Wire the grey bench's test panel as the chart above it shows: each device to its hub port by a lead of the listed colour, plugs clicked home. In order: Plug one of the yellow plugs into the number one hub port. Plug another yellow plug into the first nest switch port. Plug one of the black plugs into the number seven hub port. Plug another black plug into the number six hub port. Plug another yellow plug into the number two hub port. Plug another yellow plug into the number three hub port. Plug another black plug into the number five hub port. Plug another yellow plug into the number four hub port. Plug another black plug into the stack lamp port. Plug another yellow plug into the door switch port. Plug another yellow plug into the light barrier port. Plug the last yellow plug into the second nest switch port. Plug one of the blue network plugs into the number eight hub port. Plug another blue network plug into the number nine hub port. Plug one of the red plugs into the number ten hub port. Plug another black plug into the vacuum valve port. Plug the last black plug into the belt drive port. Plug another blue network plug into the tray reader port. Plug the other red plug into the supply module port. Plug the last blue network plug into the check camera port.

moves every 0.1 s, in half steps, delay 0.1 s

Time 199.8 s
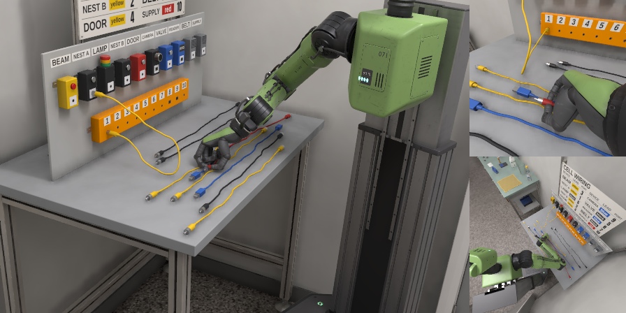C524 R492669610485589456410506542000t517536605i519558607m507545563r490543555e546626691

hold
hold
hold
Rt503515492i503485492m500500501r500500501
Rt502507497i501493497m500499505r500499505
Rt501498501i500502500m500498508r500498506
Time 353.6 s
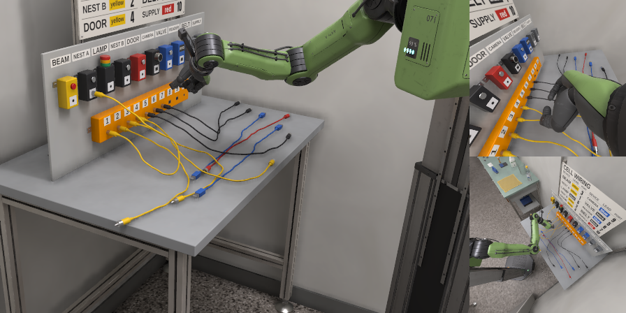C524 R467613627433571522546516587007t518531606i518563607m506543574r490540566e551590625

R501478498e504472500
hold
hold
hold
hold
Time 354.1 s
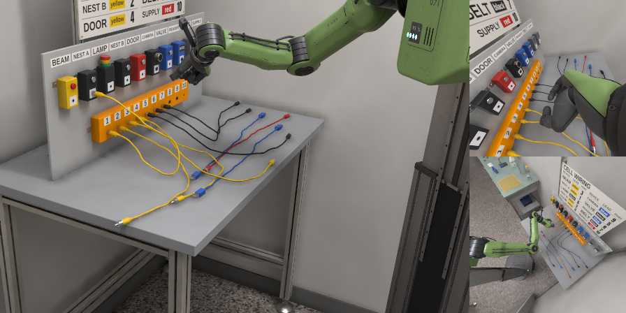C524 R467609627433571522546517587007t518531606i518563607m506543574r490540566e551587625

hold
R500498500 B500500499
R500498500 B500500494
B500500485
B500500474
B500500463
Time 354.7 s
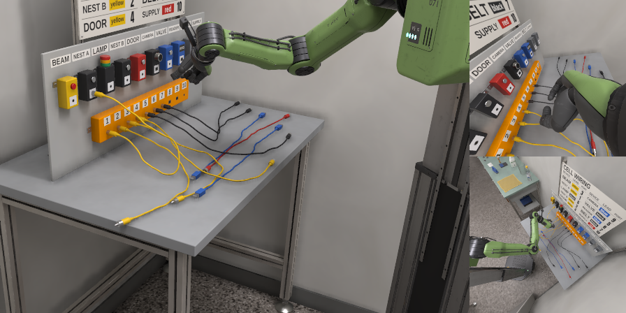C524 R469609631433571524548517586007t518531606i518563607m506543574r490540566e554587628

R501500503 B500500453
B500500444
B500500436
R502498501 B500500429
B500500424
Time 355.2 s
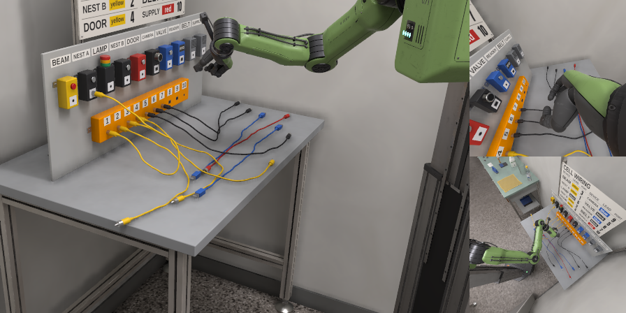C524 R492609663440571537566516574007t518531606i518563607m506543574r490540566e573587641

B500500420
B500500416
B500500415
B500500416
B500500418
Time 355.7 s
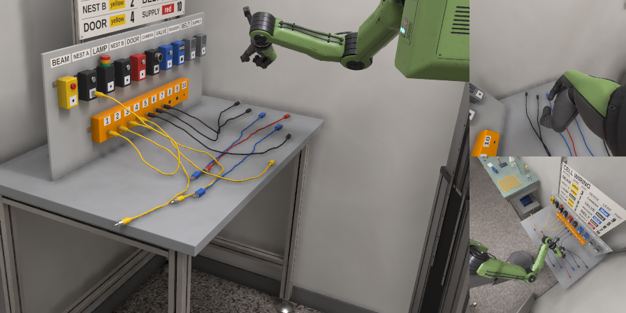C524 R528609695452571552583516554007t518531606i518563607m506543574r490540566e604587652

B500500420
B500500426
B500500433
B500500439
B500500447
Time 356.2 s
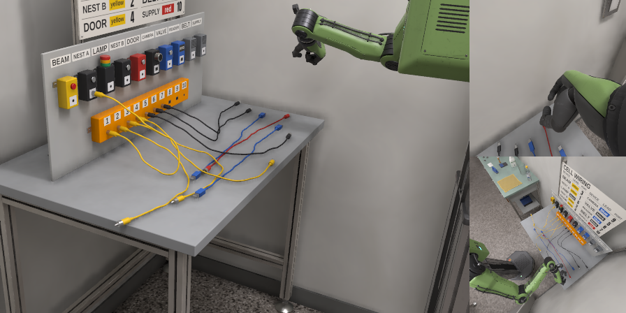C524 R572609715467571563594517530007t518531606i518563607m506543574r490540566e633587654

B500500457
B500500468
R498500499 B500500478
B500500489
R496498499 B506500497
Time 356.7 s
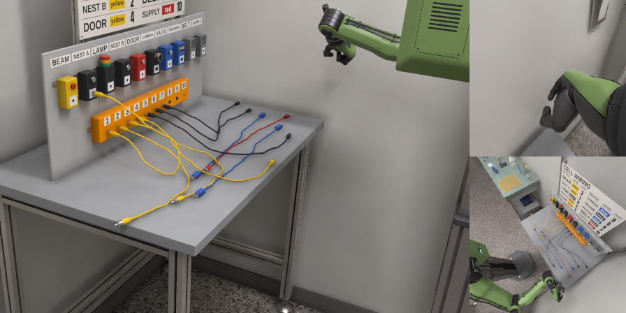C524 R594609720475571566597517518007t518531606i518563607m506543574r490540566e645587653

B520500501
B536500501
B545500501
R490506505 B543500501
B532500501
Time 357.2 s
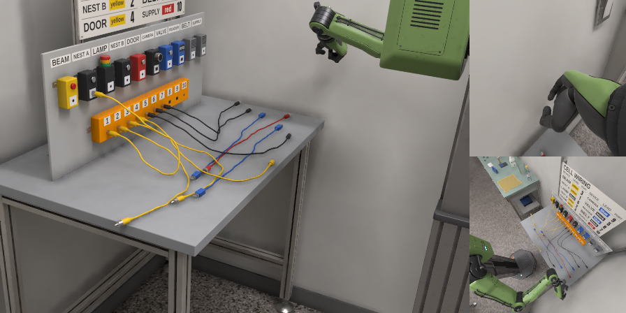C524 R580609727475571566597517518007t518531606i518563607m506543574r490540566e629587660

hold
B502500505
B498500513
B500500525
B500500535
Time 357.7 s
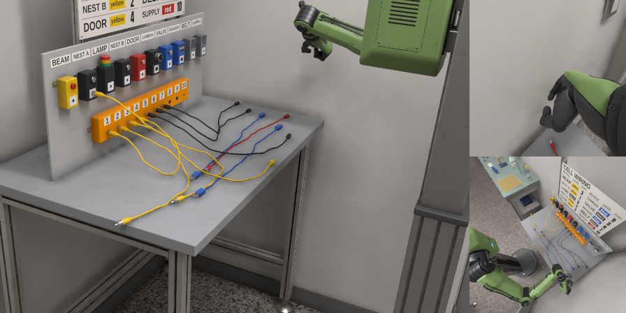C524 R573608728474571566596517520007t518531606i518563607m506543574r490540566e623587662

R489504502 B500500544
R496500499500498500500 B500500552
B500500560
B500500566
B500500572
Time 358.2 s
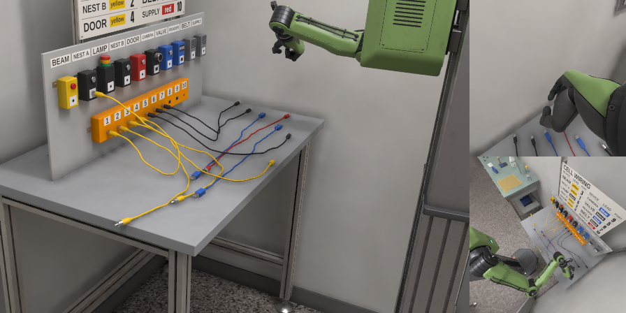C524 R541609719462571560591517538007t518531606i518563607m506543574r490540566e601587663

R496500500 B500500578
B500500582
B500500585
B500500585
B500500586
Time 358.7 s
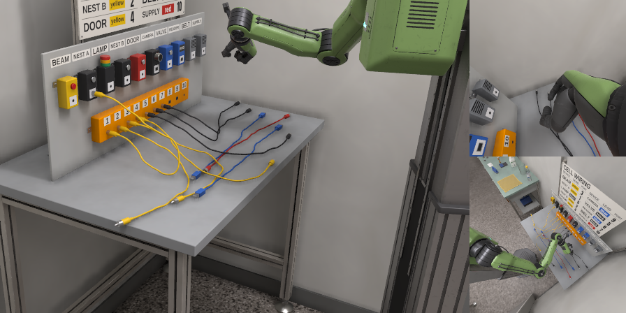C524 R496609693447571546577517562007t518531606i518563607m506543574r490540566e569587657

B500500585
B500500584
B500500581
B500500577
B500500571
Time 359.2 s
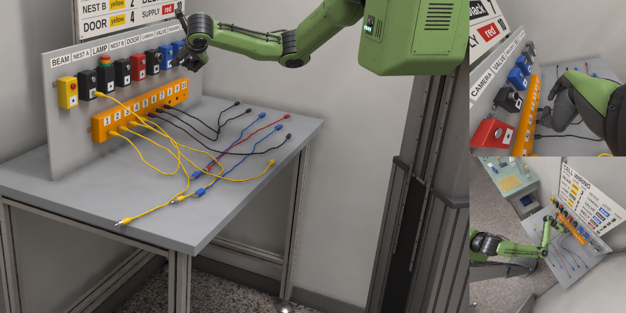C524 R459609654436571529555517582007t518531606i518563607m506543574r490540566e540587641

B500500564
B500500557
B500500549
B500500541
R502500501 B500500532
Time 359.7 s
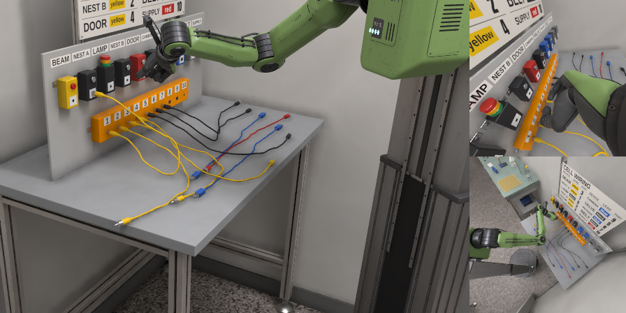C524 R441609621431571515537517592007t518531606i518563607m506543574r490540566e524587626

B500500522
B500500512
R501500503
hold
hold
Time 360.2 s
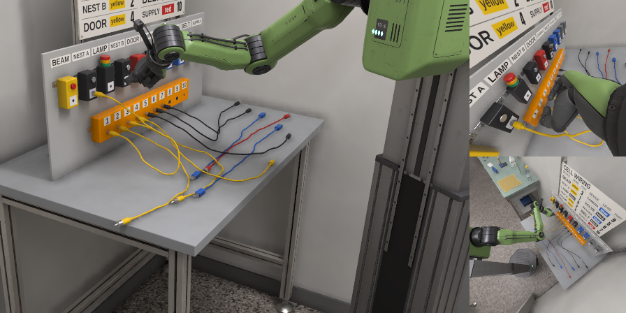C524 R438609611430571511531516594007t518531606i518563607m506543574r490540566e522587623

hold
hold
R509512499501500496500
R520524499502498494500
R532542499502498490500
R541556498503498486500
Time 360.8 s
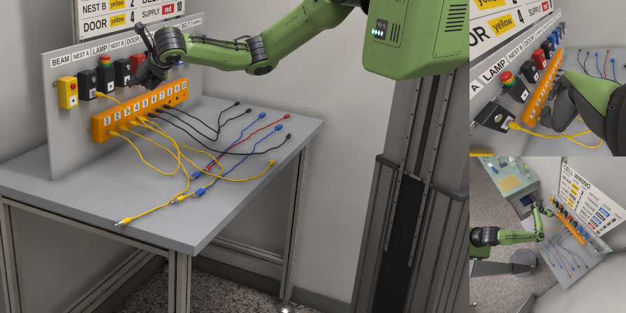C524 R441614611433573511531514594007t518531606i518563607m506543574r490540566e524588623

R554572499503498480500
R562584499503498475500
R564598505500504470500
R557602513502510467500
R519586524501516468500
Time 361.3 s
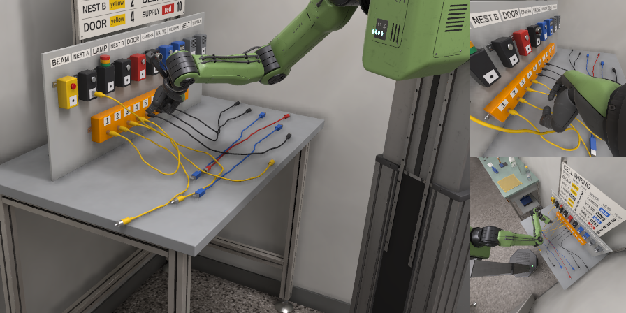C524 R457636613452586513535506593007t518531606i518563607m506543574r490540566e533596621

R477562534499520474500
R437536538
R419520540494504498500
R422504539494500504500
R436498534495498507500
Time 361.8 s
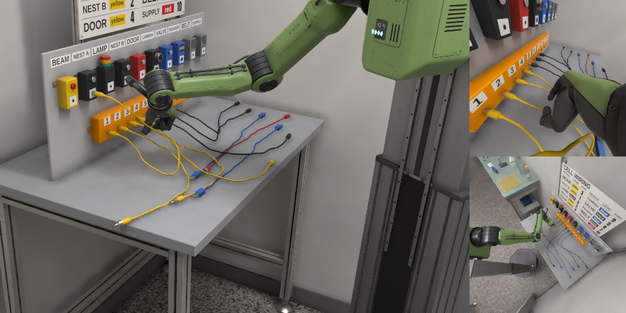C524 R446647622463592515544504590007t518531606i518563607m506543574r490540566e521594612

R454494526496498505500
R470494517
R485496507499500504500
R495498502
hold
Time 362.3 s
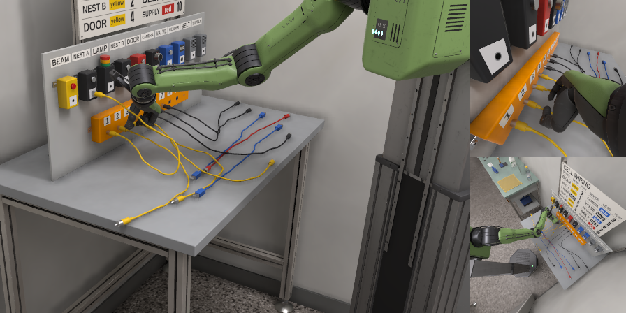C524 R437646626460591512544507590007t518531606i518563607m506543574r490540566e517591610

hold
hold
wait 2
R498498499
hold
hold
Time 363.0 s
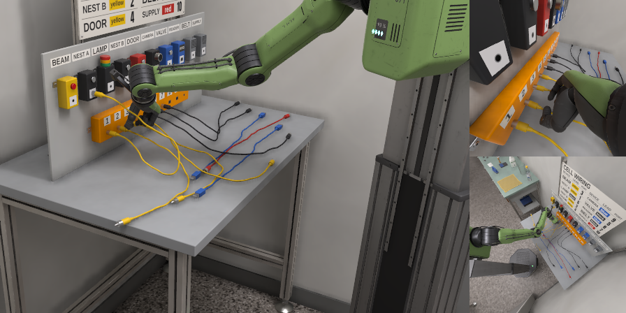C524 R437646626460591512543507590007t518531606i518563607m506543574r490540566e517591610

R501500498
hold
R498506499
R493518502497498501500
R486526503495498502500
R484528503494500504500
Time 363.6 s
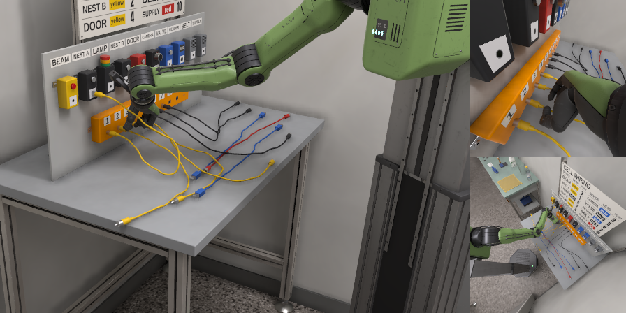C524 R435649627459591509543510590007t518531606i518563607m506543574r490540566e516591609

R487522501495500502500
hold
hold
hold
Rt500505500i500496500
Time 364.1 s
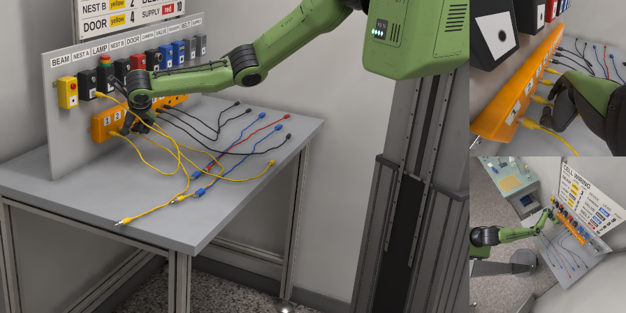C524 R433652627458590508542512590007t518531606i518563607m506543574r490540566e515591607

hold
Ri501495500
Ri501495500
hold
Rt500501500i500495500
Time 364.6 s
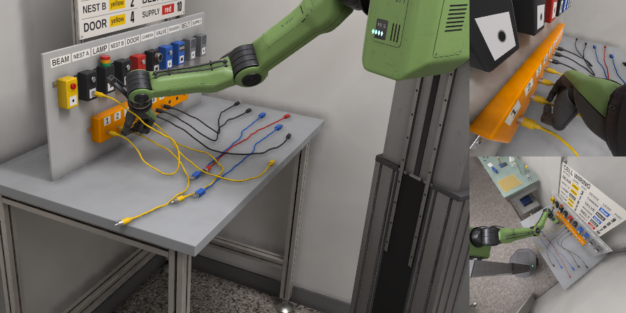C524 R433652627458590508542512590000t518536606i519556608m506543574r490540566e515591607

Rt500502500i500495500
Rt499500500i499500500
Rt500505497i501494497m500500499r500500499
Rt502512493i503488492m500500497r500500497
R500500500t503517489i504483488
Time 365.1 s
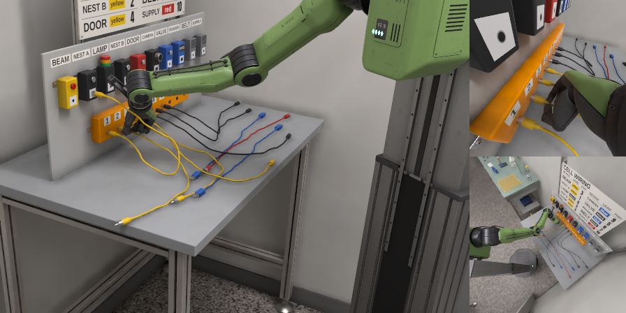C524 R433652627458590508543512590000t517537606i519553608m506543573r490540565e515591607

Rm500500497r500500497
R500498500t502517490m500500497r500500497
R499494502t502516491m500500497r500500497
R497492503m500500497r500500497
R494494504t502512494i503488493m500500497r500500497
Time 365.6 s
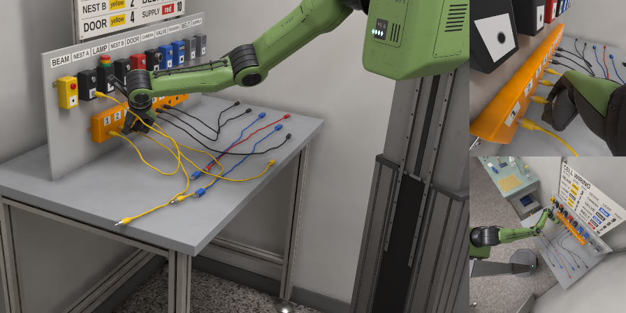C524 R433651627458591508543511590000t518538605i519553607m507543568r490540560e515590607

R492498505m500500497
R486498508499500502500t502514492i503486491m500500497r500501497
R486498508t502516490i503484489m500500497
R486498508t503517490i504483489m500501498
R490498505r500501499
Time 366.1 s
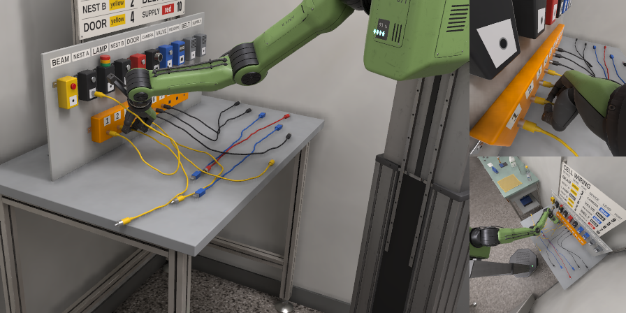C524 R433651628458590508543512590000t517538605i519553607m507544563r490541556e514590607

R494498500500500500500t503517490m500501499r500502499
R496498499t502515491i503485490m500501500r500501500
Rt501506497i501495496m500500502r500499504
Rt500496502i499506500m500499506r500499505
Rt500493502i498510501m500499511r500497507
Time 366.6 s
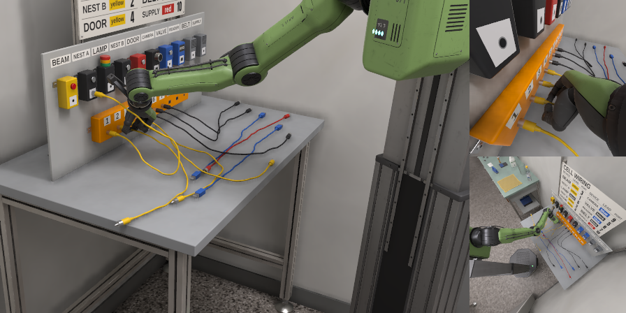C524 R433651627458590508543512589000t517537605i519557607m507544567r490541560e514590607

Rt501491502i499510501r500498507
Rt500494501r500499505
Rt500498500i500501500
hold
hold
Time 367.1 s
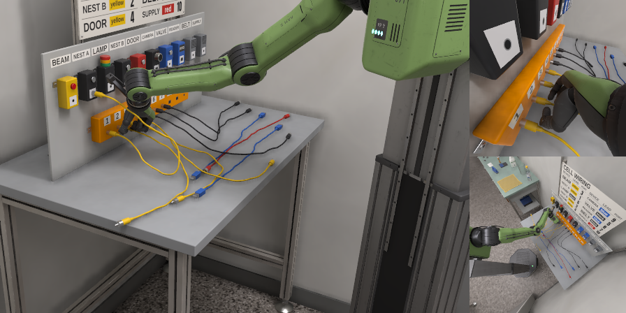C524 R432651628458590508543512590009t517530607i518564608m507544574r490540566e514590607

hold
R505494498501500498500
R511486498503500497500
R517478495505500498500
R521474495507500498500
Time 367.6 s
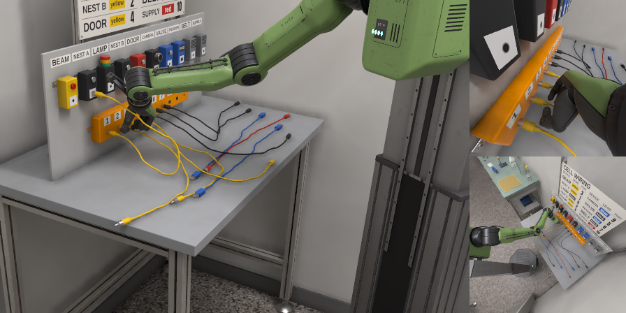C524 R434648627459591510543509590008t517530607i518563608m507544574r490540566e515590608

R530470505510500497500
R536468518514500497500
R530484535512500496500
R519504546510500497500
R509516540505500498500
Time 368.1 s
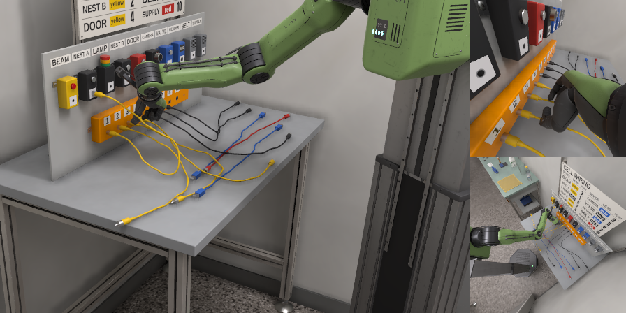C524 R442644633461590519543500590008t517530607i518563608m507544574r490540566e520591616

R501516526
R498510512
hold
hold
hold
R496510505499500502500
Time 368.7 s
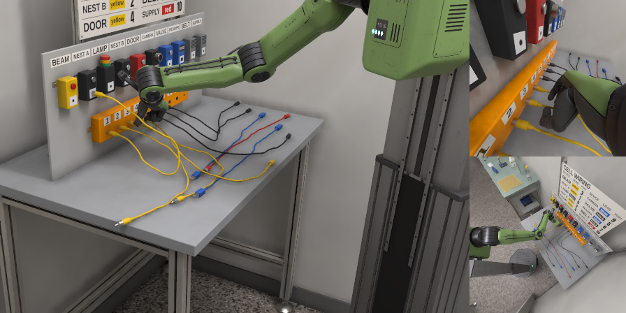C524 R442646637462590520543498590008t517530607i518563608m507544574r490540566e521590616

R490520509497500503500
R488524510495500502500
R488522508495500502500
R494514504
R497506501
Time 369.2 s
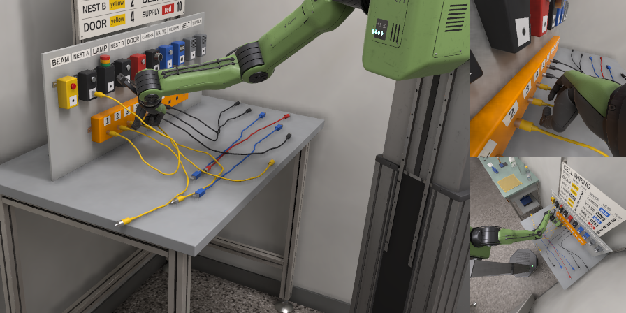C524 R439651639460590517543502590008t517530607i518563608m507544574r490540566e519590614

hold
Rt500504500i500496500
Rt500505500i500495500
Ri501495500
Ri501495500
